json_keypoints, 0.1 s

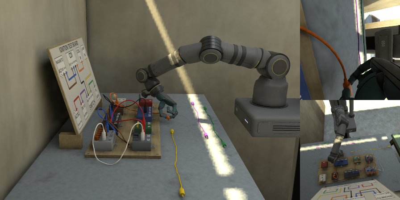R 467 -21 25, 0 57 -82, -99 -14 -10, 3, tips 15 27 90, 16 48 92, 6 37 53. Base. Camera 536 1353 470, 1 -97 -26, -100 -1 1
{"arm": {"points": [467.4, -90.0, 123.7, 478.5, -19.7, 26.4, 456.1, -22.9, 24.2], "thumb": [15.1, 27.1, 90.4], "index": [15.7, 48.1, 91.6], "middle": [5.6, 36.9, 53.2]}, "base": [0.0, 0.0, 0.000]}

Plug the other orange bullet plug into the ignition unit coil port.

{"arm": {"points": [470.7, -87.0, 160.2, 482.9, -20.2, 60.7, 463.4, -24.2, 57.7], "thumb": [16.8, 42.5, 81.9], "index": [18.3, 33.9, 82.3], "middle": [5.5, 36.9, 53.8]}}
